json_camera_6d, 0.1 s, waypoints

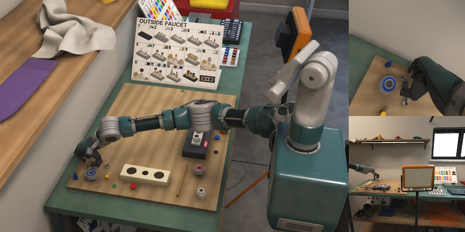R -315 178 1617, 0 79 62, -89 -28 36, 15, tips 17 26 106, 17 68 107, 6 44 75, -10 40 66, -22 39 60. Base. Camera 1152, 0 -80 -60
{"arm": {"position": [-0.315, 0.178, 1.617], "rotation": [-0.453, 0.552, -0.700, -0.892, -0.278, 0.358], "gripper": 0.015, "thumb": [0.017, 0.026, 0.106], "index": [0.017, 0.068, 0.107], "middle": [0.006, 0.044, 0.075], "ring": [-0.010, 0.040, 0.066], "little": [-0.022, 0.039, 0.060]}, "base": [0.000, 0.000, 0.000]}

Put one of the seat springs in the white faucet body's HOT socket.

{"arm": {"position": [-0.315, 0.178, 1.617], "rotation": [-0.455, 0.551, -0.700, -0.891, -0.280, 0.358], "gripper": 0.015, "thumb": [0.017, 0.026, 0.107], "index": [0.017, 0.068, 0.107], "middle": [0.006, 0.044, 0.075], "ring": [-0.010, 0.040, 0.066], "little": [-0.021, 0.039, 0.060]}, "base": [0.000, 0.000, 0.000]}
